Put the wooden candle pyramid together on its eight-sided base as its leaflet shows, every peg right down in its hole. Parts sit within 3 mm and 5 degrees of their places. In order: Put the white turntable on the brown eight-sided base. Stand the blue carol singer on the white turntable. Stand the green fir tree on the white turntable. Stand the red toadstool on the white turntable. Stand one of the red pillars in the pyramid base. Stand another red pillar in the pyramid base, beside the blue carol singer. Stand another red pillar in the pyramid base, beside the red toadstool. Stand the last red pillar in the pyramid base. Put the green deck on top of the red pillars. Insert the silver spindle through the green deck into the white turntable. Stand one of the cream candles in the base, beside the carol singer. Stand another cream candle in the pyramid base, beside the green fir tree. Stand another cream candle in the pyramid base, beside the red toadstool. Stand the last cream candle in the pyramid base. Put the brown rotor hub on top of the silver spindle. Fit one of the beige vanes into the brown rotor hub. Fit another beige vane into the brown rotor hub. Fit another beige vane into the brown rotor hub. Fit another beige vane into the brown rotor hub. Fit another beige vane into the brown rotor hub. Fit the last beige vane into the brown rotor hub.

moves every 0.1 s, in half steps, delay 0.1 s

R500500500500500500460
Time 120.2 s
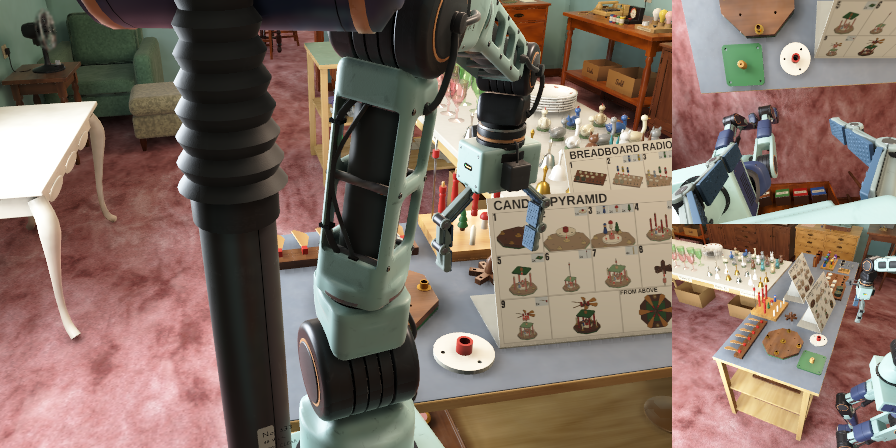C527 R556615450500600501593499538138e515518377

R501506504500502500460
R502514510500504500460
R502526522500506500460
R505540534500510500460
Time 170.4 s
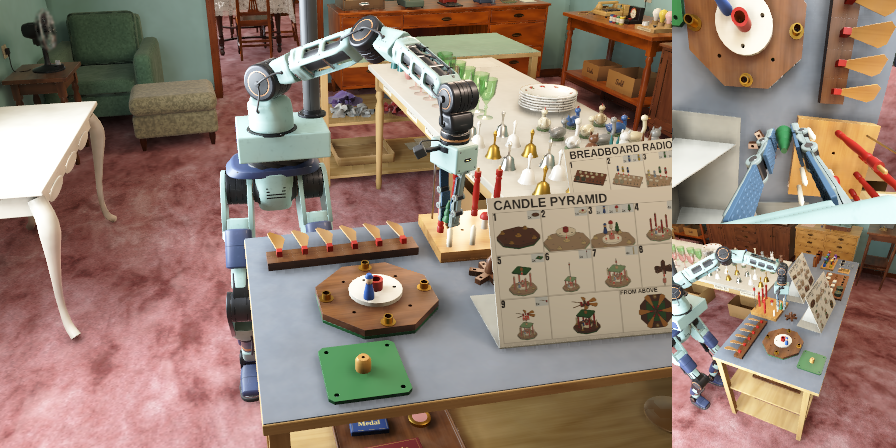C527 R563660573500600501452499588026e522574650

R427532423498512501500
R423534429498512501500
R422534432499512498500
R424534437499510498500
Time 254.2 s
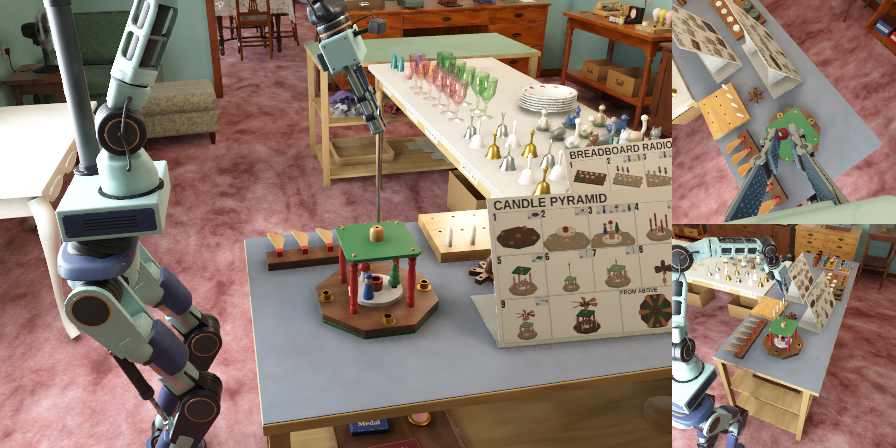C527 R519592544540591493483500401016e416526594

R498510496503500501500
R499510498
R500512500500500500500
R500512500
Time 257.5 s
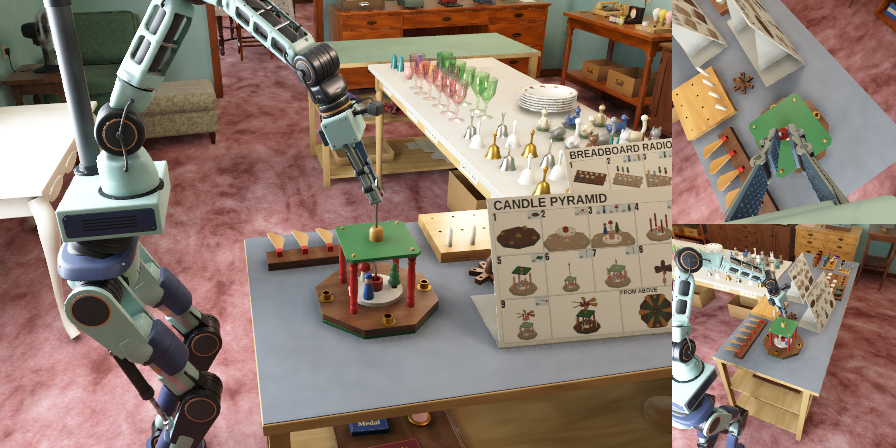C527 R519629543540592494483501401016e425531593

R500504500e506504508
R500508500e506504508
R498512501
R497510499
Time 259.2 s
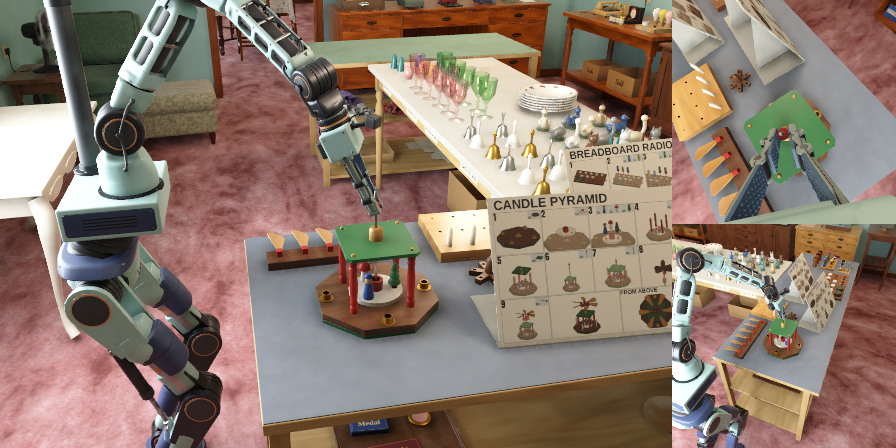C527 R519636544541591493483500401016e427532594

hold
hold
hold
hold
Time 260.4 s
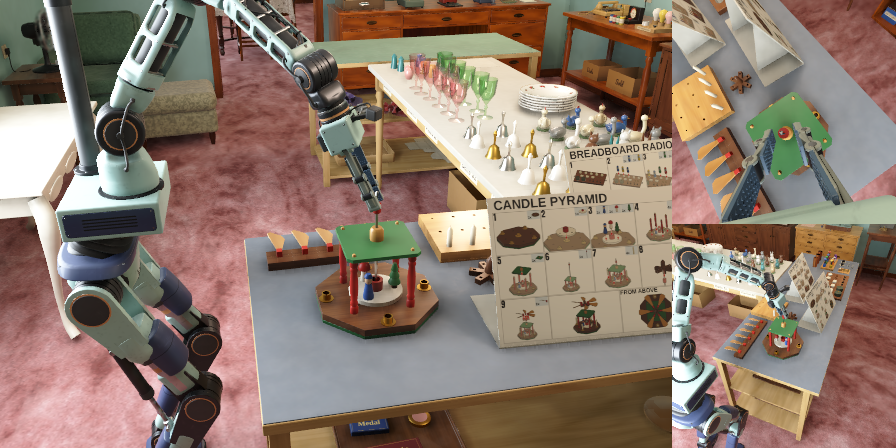C527 R519630543541591492483499401034e424531595

R515438554501492502494
R527464580501486502500
R533490595501482502500
R542518591500480504500e524518529
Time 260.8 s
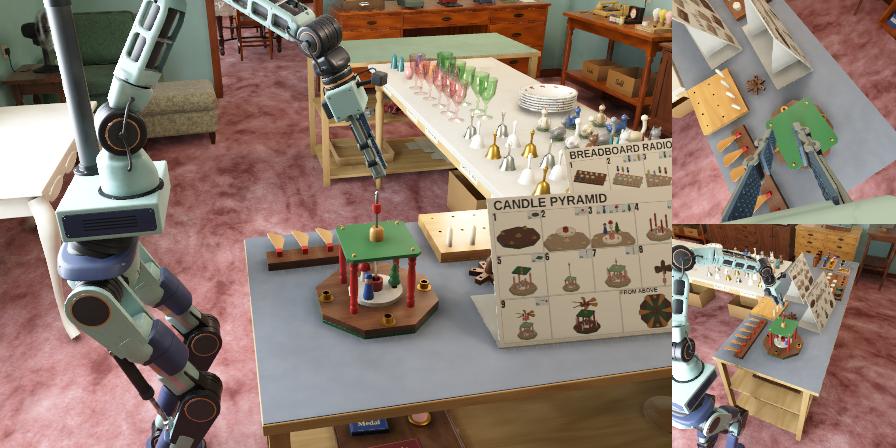C527 R522617554540591495489500401028e420528597

R553536581500480504500e544532526
R561552569501480502500e556540519
R565560559503478501500
R567566549501478502500
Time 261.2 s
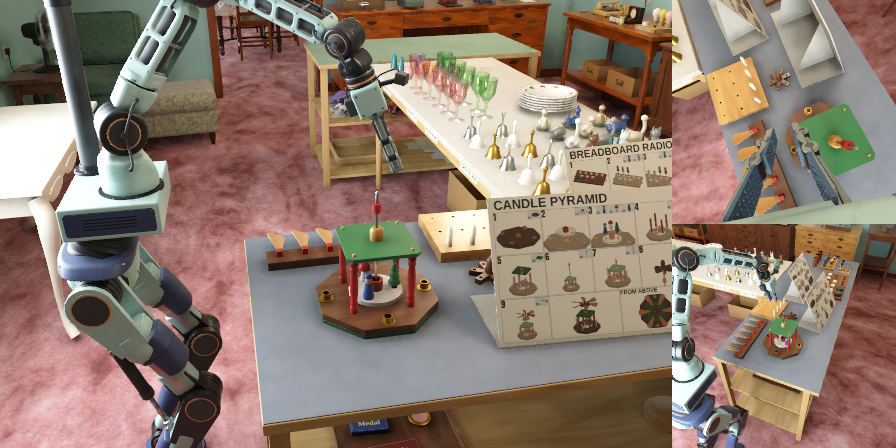C527 R533624572538593501504499400028e428535603

R569570542501480502500
R568572540501482502500
R569572537500482500500
R571574537500482500500
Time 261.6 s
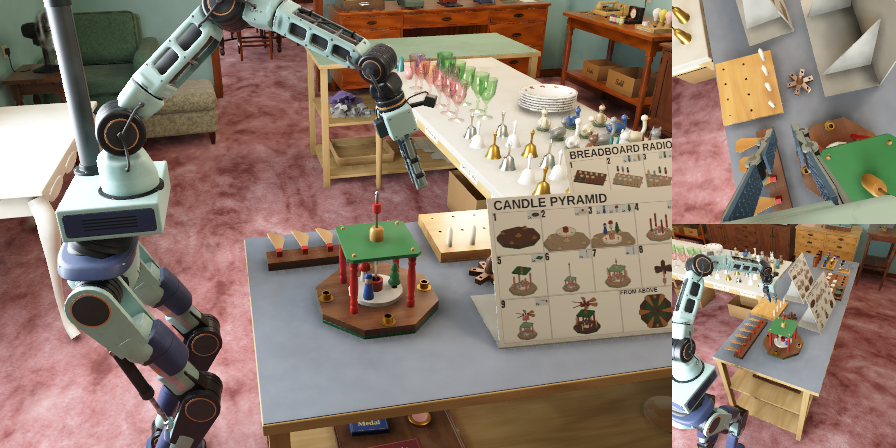C527 R548639583534594507520500402028e444548603

R567576534502484499500
R559576531501488497500
R551572526499490498500
R537560519
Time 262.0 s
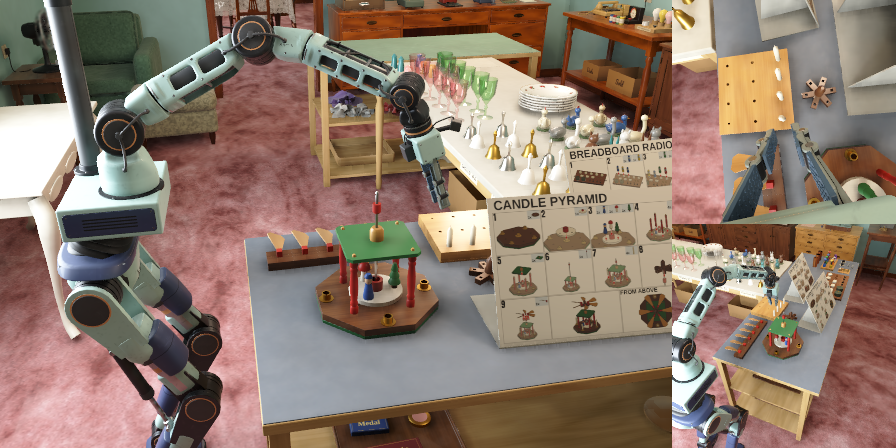C527 R562655591532594511531500405028e457567601

R524550509501496497500
R512530503
R504514500
R503504501
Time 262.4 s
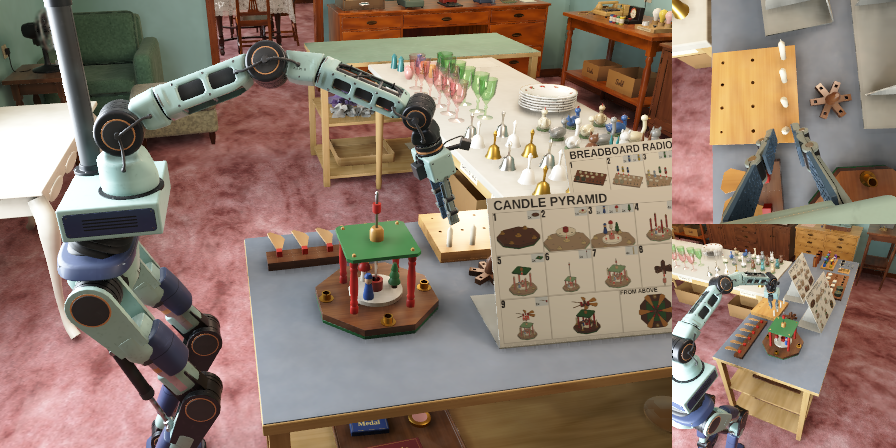C527 R568666594532594512535500406028e462577599

R502502499500500500500
hold
hold
hold
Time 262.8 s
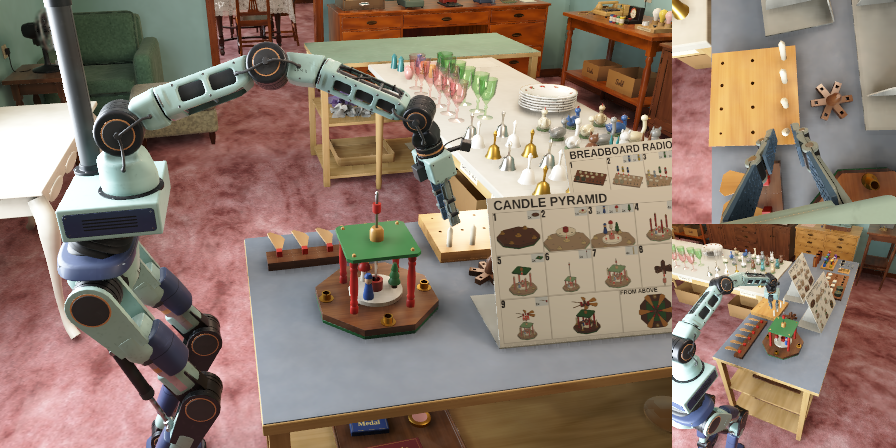C527 R568667594532594512535500406028e462578599

R500512500
R500528500e505516507
R500544500
R501552502
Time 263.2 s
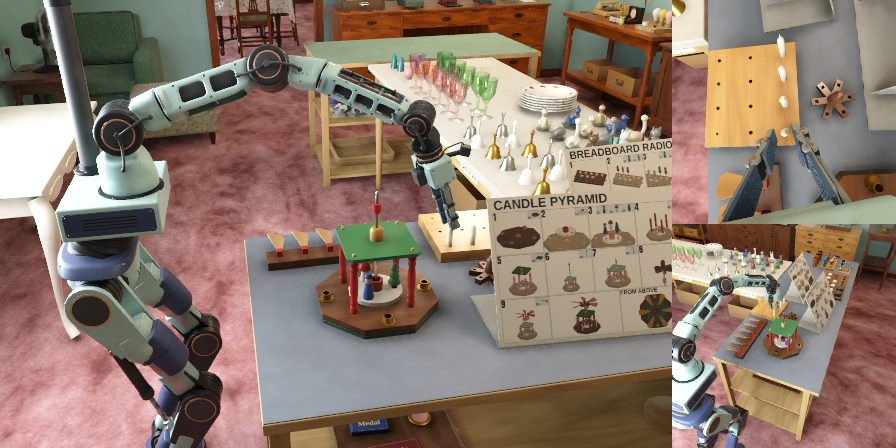C527 R568671594532594512535500406028e463580600

R500538500
R500518500
hold
R500502500500500500479
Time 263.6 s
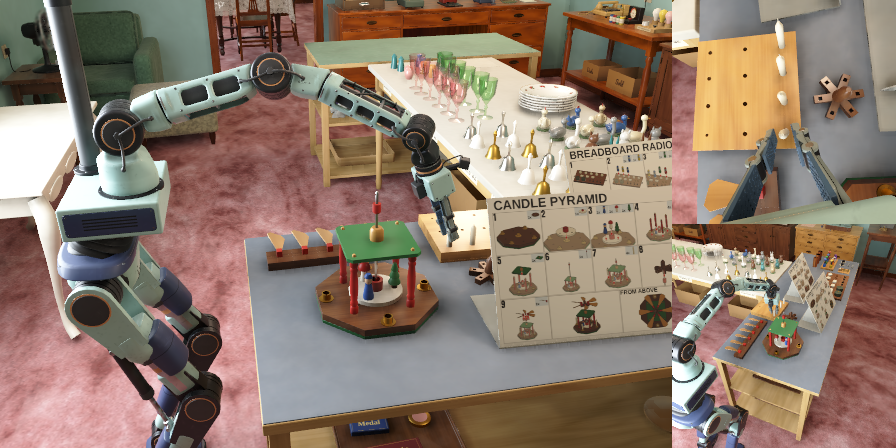C527 R568678594532594512535500406028e464584600

hold
hold
hold
hold
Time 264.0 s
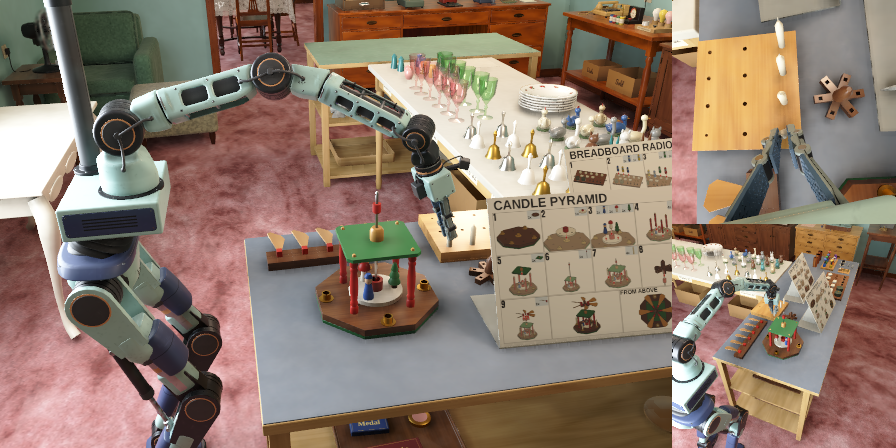C527 R568678594532594512535500406013e464584600

hold
R500498500
R500490500
R500478500
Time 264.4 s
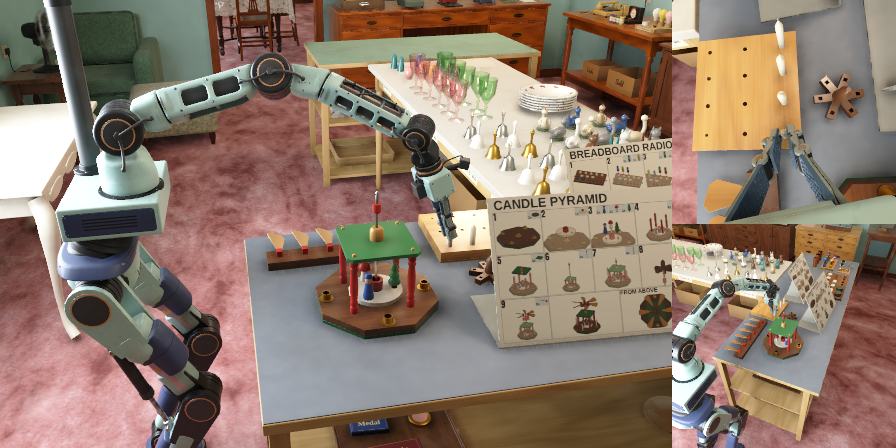C527 R568678594532594512535500406012e464584600

R500462500
R499452498
R491440489
R480430474500498500500
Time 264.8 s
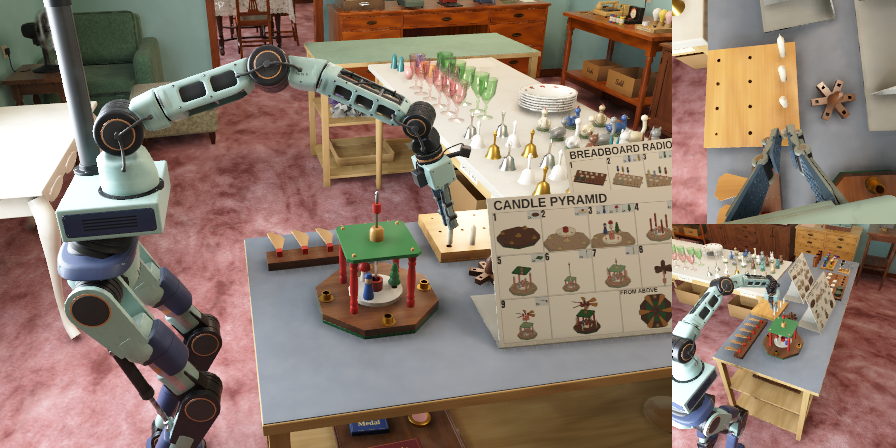C527 R568669593532594512535500406012e463580600

R471424458500494500500
R462424444501492502500
R457428436501490502500e472440475
R453432433501488502500
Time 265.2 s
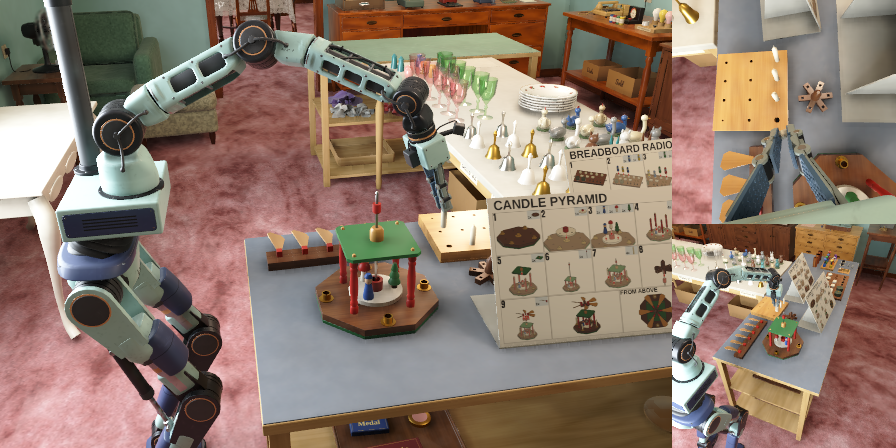C527 R561652583532594513539500408012e457566596

R456440430499484503500
R456444421499482503500
R457450418500478500500
R460456415502474499500
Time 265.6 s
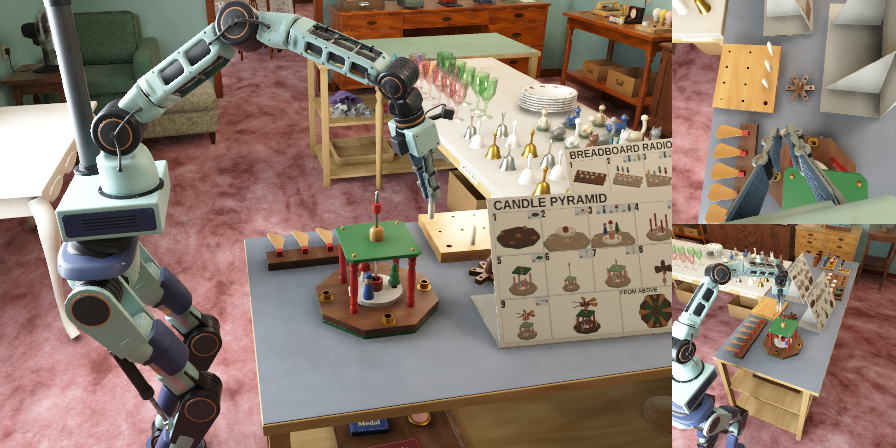C527 R551639567530594517550500413012e451555588

R460460408501468502500
R461466408501464502500
R463472407500460500500
R462476403502458499500
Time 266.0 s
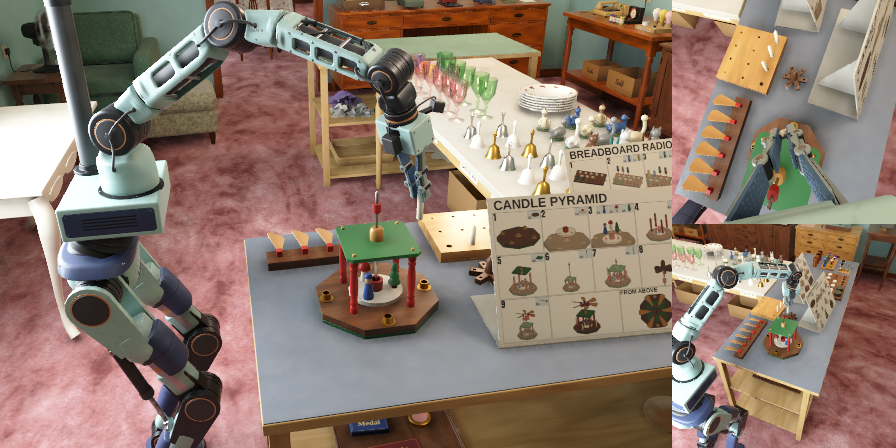C527 R542630547524594524570500429012e448553574

R462486403502456499500
R459498402500456500500
R460522415500458500500
R463548427500464500500
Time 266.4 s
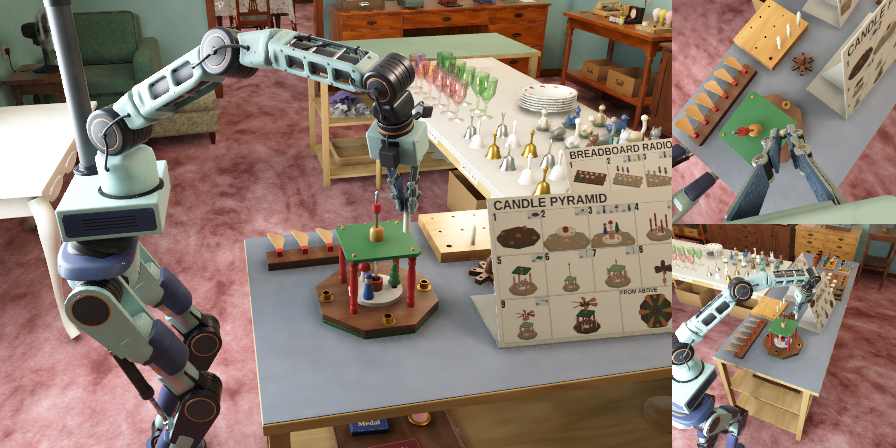C527 R533628525515594530590500456012e449562556

R471578449500472500500e510554463
R477596473500480500500e511538486
R484606488500484500500
R490602491500488500500
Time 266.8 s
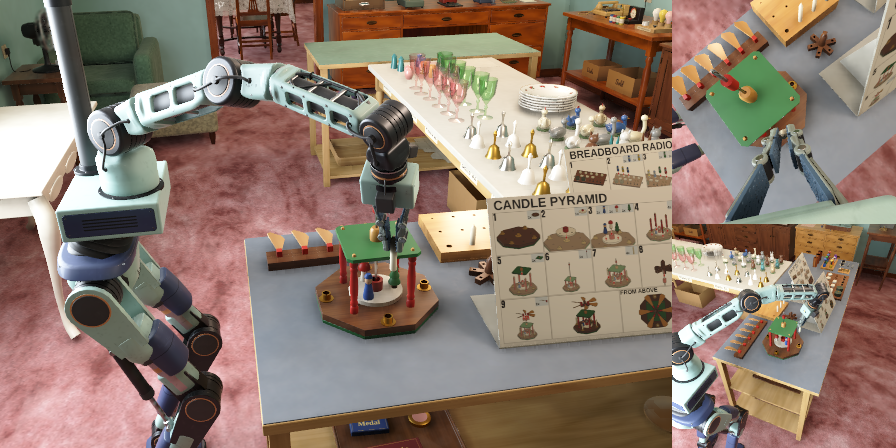C527 R527646516509594534597500475012e451574546

R493590494498490501500
R497576497497492499500
R497550499499496498500
R497530499500498500500
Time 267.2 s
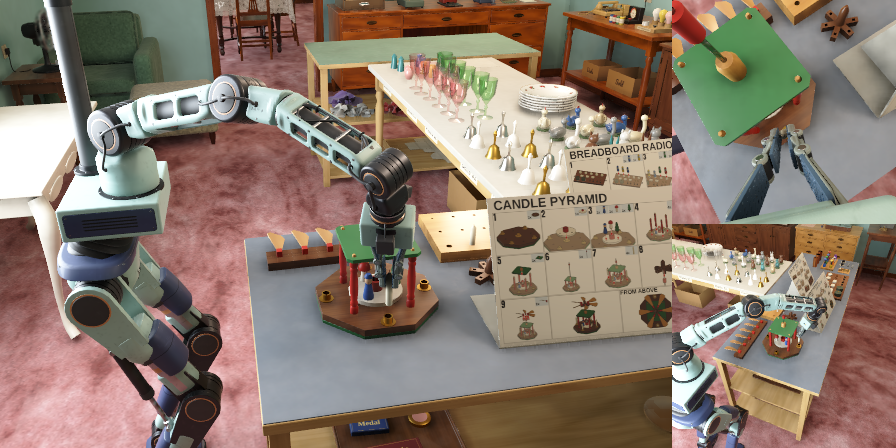C527 R525665515506594534598500482012e453582544

R500516500
hold
hold
R500500500
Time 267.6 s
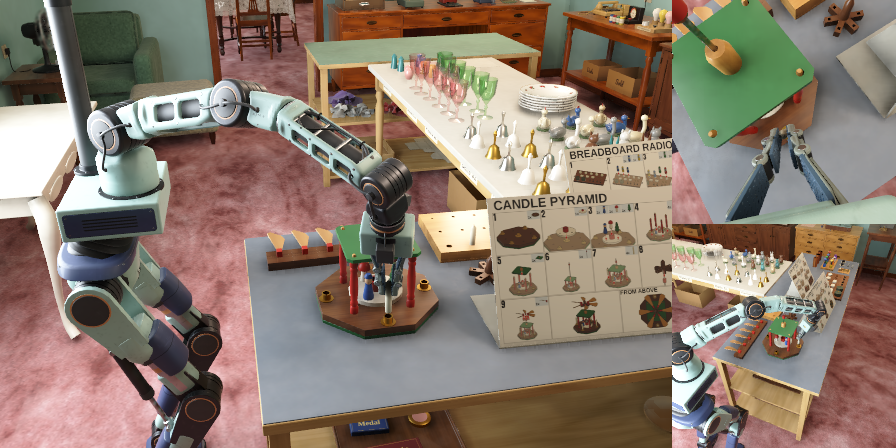C527 R525668515506594534598500483012e454584544

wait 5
R501502497
R500506496498500501500
R500510496
R500510500
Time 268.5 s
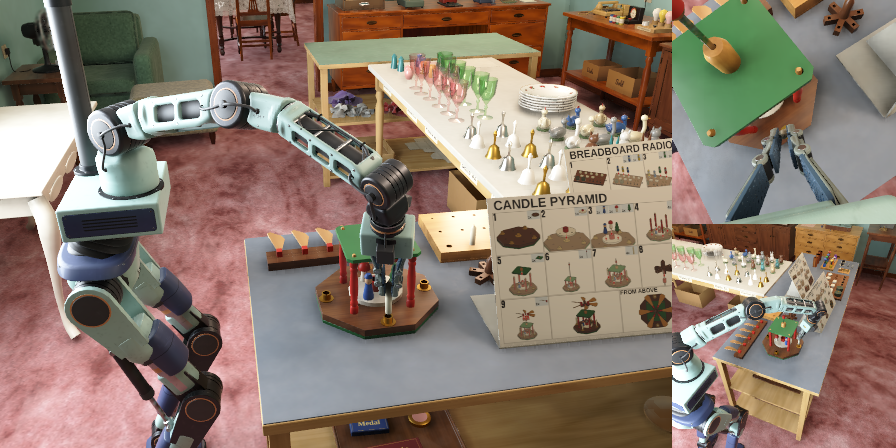C527 R525668514506594533598500483012e454584544

R500510500
R500510500
R500512500
R500512500
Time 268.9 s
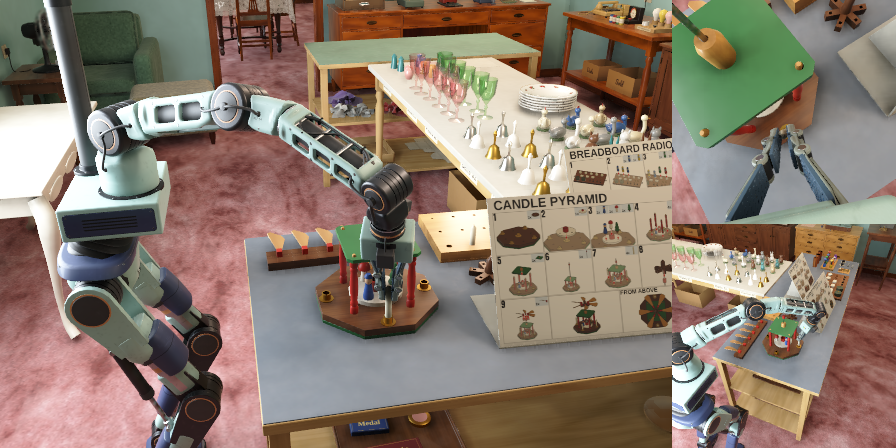C527 R525671514505594533598500483012e454585544

R500512500
R500510500
R500510500
R500508500
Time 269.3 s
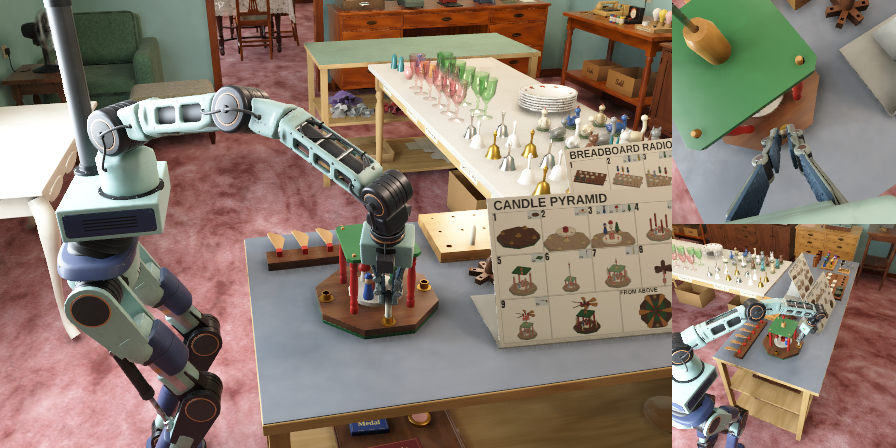C527 R525673514505594533598500483012e454587543

hold
hold
R500504500498500501516
hold
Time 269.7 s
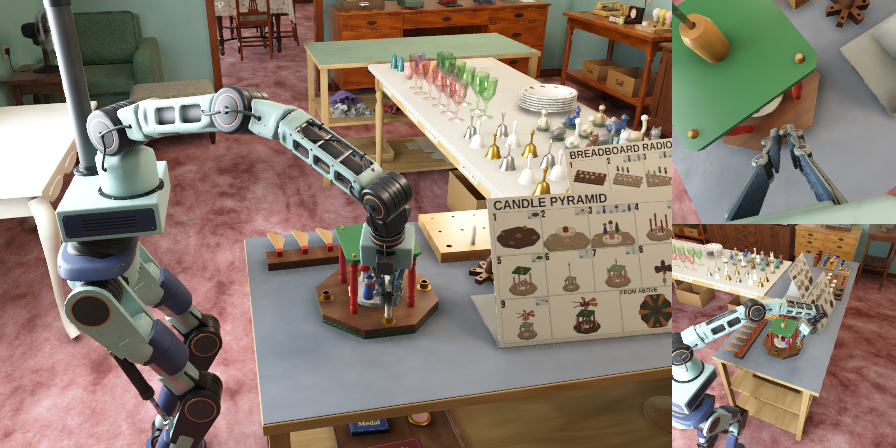C527 R525674514506594533598500483012e454587543

R500502500500500500500
hold
hold
R500500500
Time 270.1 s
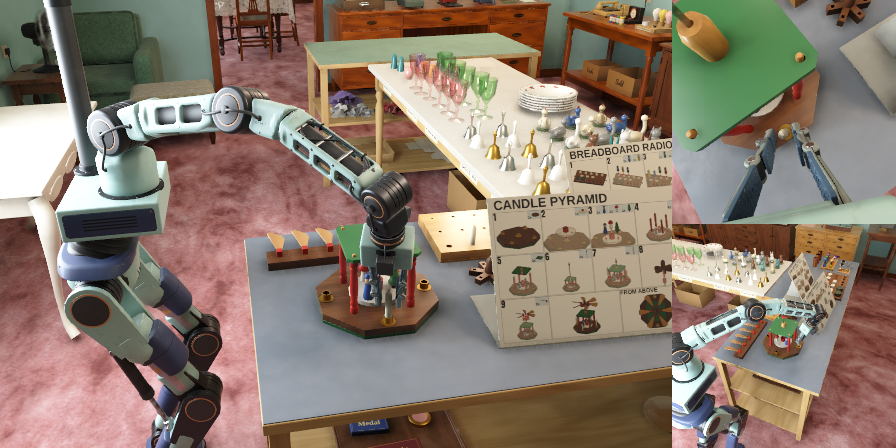C527 R525674514505594533599500483028e455587544

R500494500
R500482500
R500466500
R500452500
R498436501
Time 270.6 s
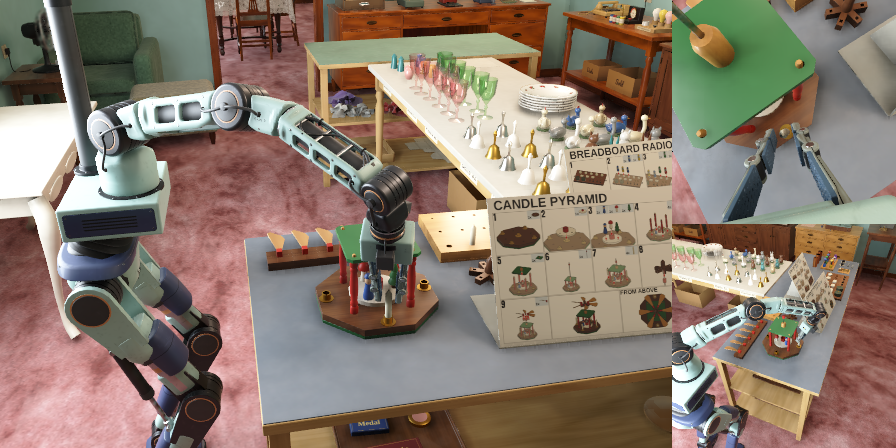C527 R525670514505594533598500483028e454585544

R493422505
R486414513e487440525
R471412524498500501500
R455420537
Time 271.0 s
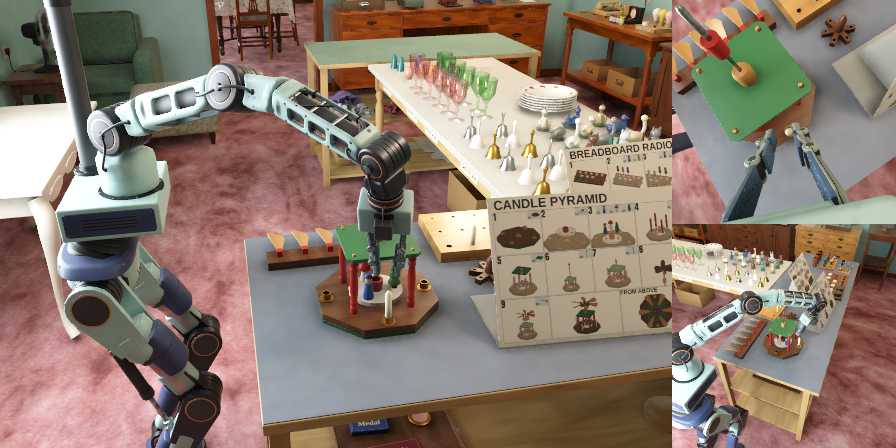C527 R524654515506594533598500483028e452574547

R437436550496500502500
R426456561
R424474566496498502500
R427486572495498502500
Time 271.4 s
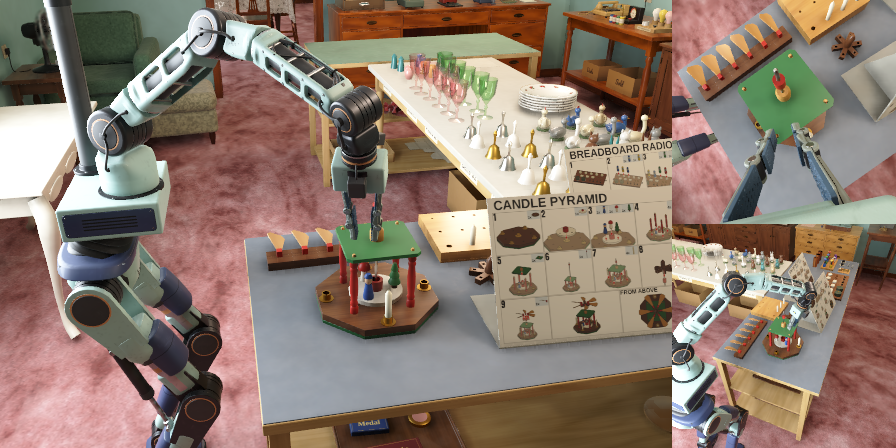C527 R511640526506595530598499482028e442551559

R433494582495498504500
R446500590493500505500
R459504595493500503500e455458561
R470506601495498502500
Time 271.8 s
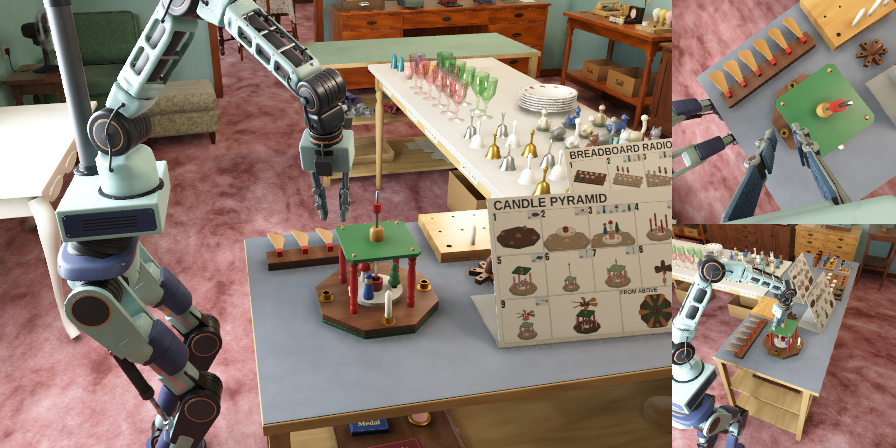C527 R497638543505596526598499482028e429535573

R482510602493498503500
R492514600493500503500
R499516601493500503500
R504516603493500503500
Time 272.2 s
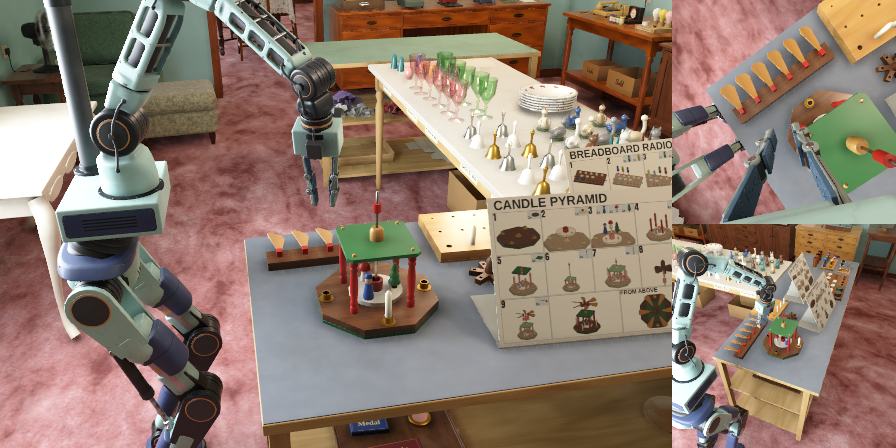C527 R492641565504598521598499483028e421529584

R507516604493500503500
R505518601493500503500
R503520601492500501500
R501518602492500501500e499504548
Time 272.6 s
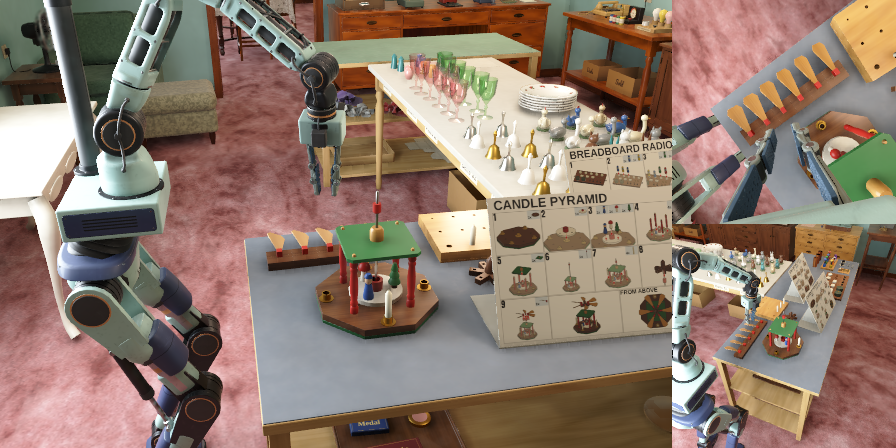C527 R493644588502599515598500483028e419528593

R498518604492500501500e501508552
R499518601492500501500e500510550
R493520599492500501500e501512552
R492520602492500501500
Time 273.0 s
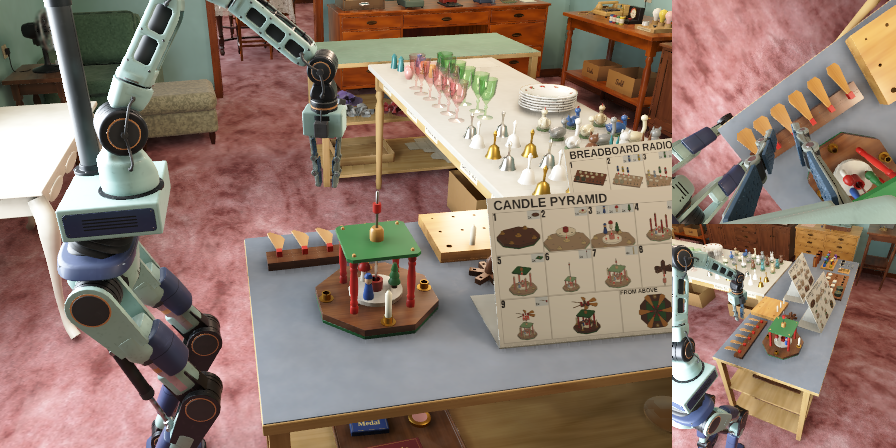C527 R493648611501600508598500482028e420530604

R489520603492498501500
R488520601492498501500
R484520599492500501500
R484520599494500501500
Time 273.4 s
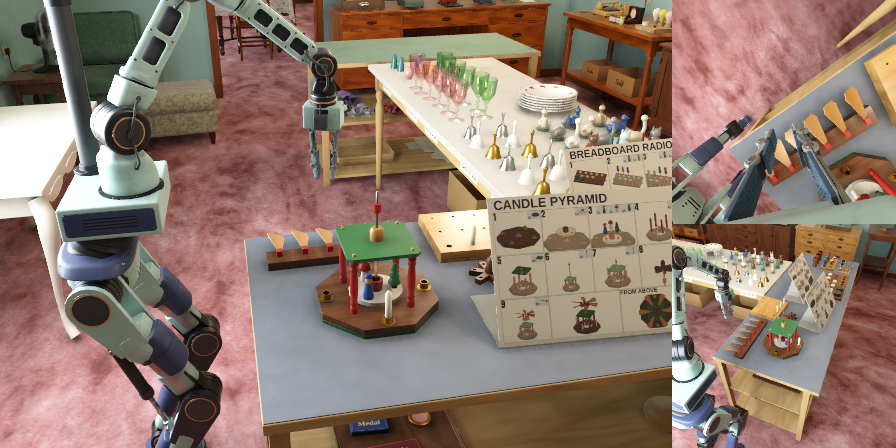C527 R491653634500600501599500483028e420534616

R485520600493500499500
R483522601494500501500e496536565
R483522599494500501500
R484520597494500501500
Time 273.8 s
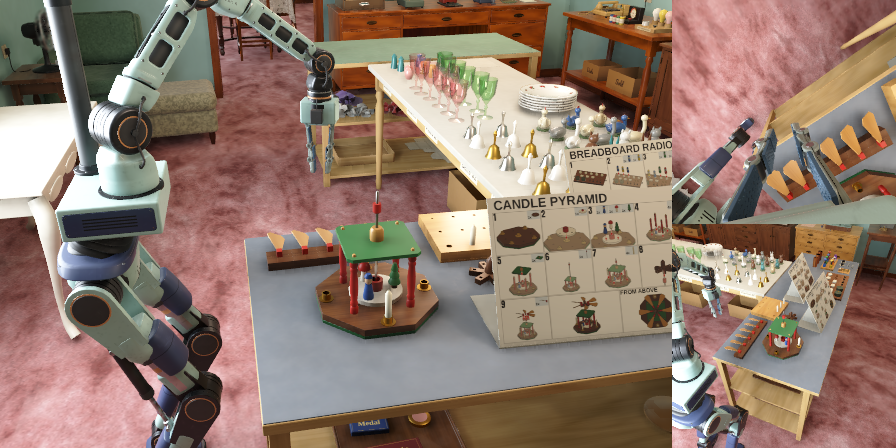C527 R487657656499600495598500483028e420541630

R485518590494500501500
R487518576
R490514557498500501500
R493508534
